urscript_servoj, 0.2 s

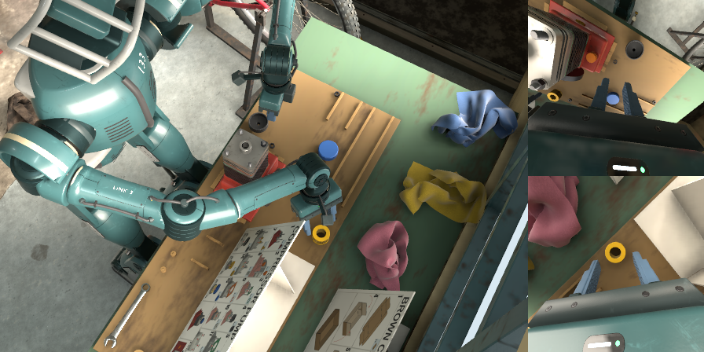R joints 85 -8 -102 49 -102 79 -88, 571 46 88, 22 -14 -97, -52 -86 0, 58. L joints 93 60 -89 127 95 -90 -100, 356 210 194, -1 -4 -100, -22 97 -3, 25. Torso joints 384. Base. Camera 750 -527 1696, -20 35 -91, 87 48 -1
servoj([1.4834, -0.1463, -1.7807, 0.8638, -1.7751, 1.3709, -1.5331]) # right
rq_move(121) # right
servoj([1.6264, 1.0388, -1.5511, 2.2089, 1.6618, -1.5789, -1.7470]) # left
rq_move(196) # left
set_torso([0.384])
set_base([0.000, 0.000, 0.0000])

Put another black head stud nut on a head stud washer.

servoj([1.5410, 1.0556, -1.5937, 2.2121, 1.5568, -1.5048, -1.3617]) # left
